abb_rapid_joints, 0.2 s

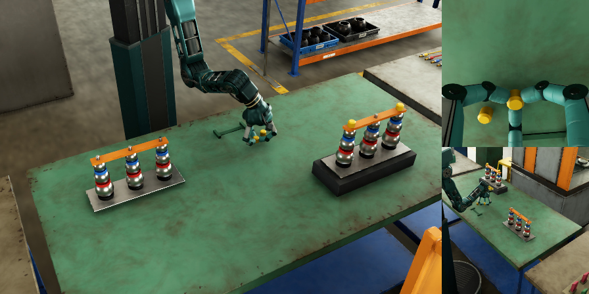R joints 18 13 103 28 -86 139, 485 -79 837, 0 0 -100, -88 -47 0, 17, tips 0 -17 135, 15 8 135, -14 8 135. Torso joints 677. Base. Camera 1148 -1167 1806, -47 63 -62, 80 60 0
MoveAbsJ [18.2,12.5,103.3,27.7,-85.9,139.5], vmax, fine, tool0;
g_MoveTo 16.7;
Set_thumb [0.0,-16.5,134.6];
Set_index [14.5,8.4,135.1];
Set_middle [-14.4,8.3,134.8];
Set_torso [676.6];
Set_base [0.0,0.0,0.0];

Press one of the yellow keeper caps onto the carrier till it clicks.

MoveAbsJ [20.3,15.1,106.9,27.7,-91.5,142.2], vmax, fine, tool0;
g_MoveTo 1.9;
Set_thumb [0.0,-10.5,131.4];
Set_index [4.4,2.9,127.5];
Set_middle [-4.2,2.7,127.4];
Set_base [-0.1,0.0,0.0];
